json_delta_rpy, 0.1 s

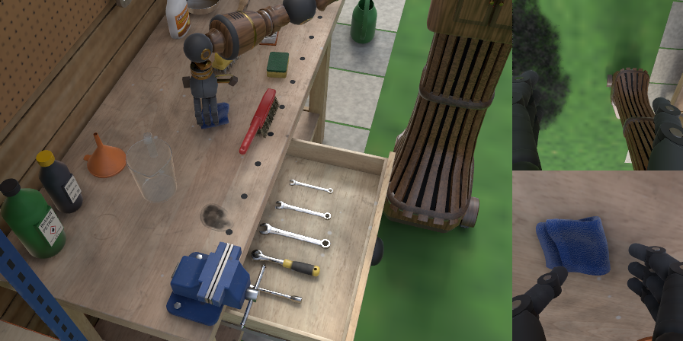R 506 -719 226, -1 0 -100, 94 35 -1, 71, tips 0 -45 145, 23 43 147, 0 44 147, -23 44 146. L 435 370 454, 0 0 -100, 0 -100 0, 126, tips 0 76 145, 23 -74 147, 0 -74 147, -23 -74 147. Camera 1517 -179 1350, -58 -23 -78, -31 95 -5

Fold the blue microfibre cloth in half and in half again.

{"right": {"position": {"x": -5.2, "y": -8.9, "z": 3.5}, "grip": 0.57}, "left": {"position": {"x": 0.6, "y": -1.0, "z": 0.0}}}
